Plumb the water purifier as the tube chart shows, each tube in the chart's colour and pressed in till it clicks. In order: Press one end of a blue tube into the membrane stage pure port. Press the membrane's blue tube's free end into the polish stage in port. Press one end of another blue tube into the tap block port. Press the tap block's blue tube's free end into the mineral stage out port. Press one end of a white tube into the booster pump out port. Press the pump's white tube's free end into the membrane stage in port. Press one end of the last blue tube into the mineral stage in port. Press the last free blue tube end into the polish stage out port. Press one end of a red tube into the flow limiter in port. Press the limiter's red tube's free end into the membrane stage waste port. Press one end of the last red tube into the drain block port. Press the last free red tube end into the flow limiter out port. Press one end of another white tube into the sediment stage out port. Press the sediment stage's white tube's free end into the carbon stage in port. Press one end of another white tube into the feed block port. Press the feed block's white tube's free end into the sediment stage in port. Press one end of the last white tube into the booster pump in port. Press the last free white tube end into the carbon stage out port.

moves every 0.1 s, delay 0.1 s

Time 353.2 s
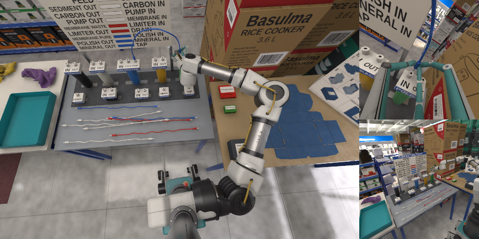C568 R499671431489536593599500512007t500485699i505505697m493505697e581618319

R499504497501500502500
R500508497
R500511497501501502500
R500510499
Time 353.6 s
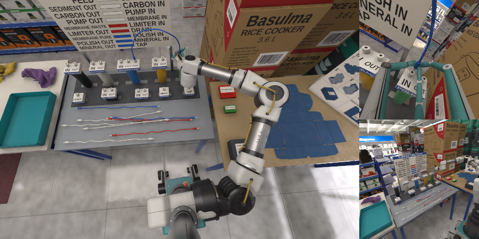C568 R499673430488535593599501512007t500485699i505505697m493505697e581620320

R499508501
R499506502e498502502
R499505500
R499503498
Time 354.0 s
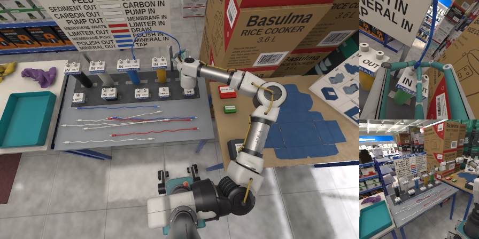C568 R499676431489535593599502511007t500485699i505505697m493505697e581621320

hold
hold
hold
hold
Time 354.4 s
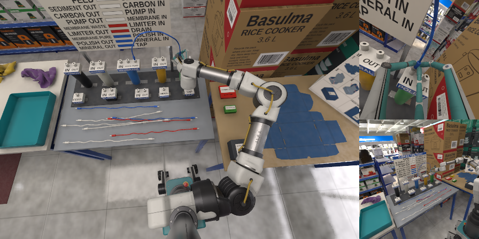C568 R499676430489535593599502511007t500485699i505505697m493505697e581621320

R499501499t500532485i490481492m510483493
R499504498t500536483i485478489m514480490
R499509498t500540480i481474486m519477487
R499512498t500540480i477471483m523474484
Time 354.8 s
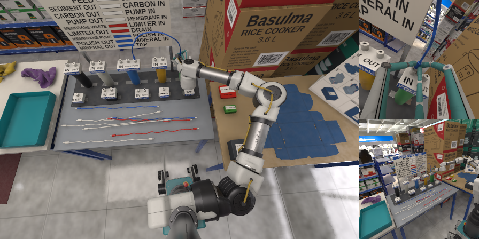C568 R499677430489535593599502511006t500487698i504506697m494506697e581621321

R499515499t500540480i473468479m527471481
R500516499m525471481
R500517499m524471482
R500516499i473469479m522471482
